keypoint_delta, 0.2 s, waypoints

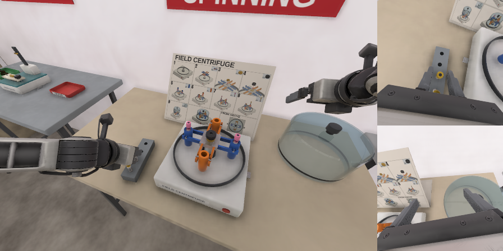R 361 253 369, 13 70 70, 98 0 -18, 110. L -186 407 304, 14 78 61, 97 0 -23, 34. Base. Head -1 44. Camera 491, 0 69 73, 100 0 0

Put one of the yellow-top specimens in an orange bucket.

R500500500 L500499500478501505521501495 B500500500 E500500
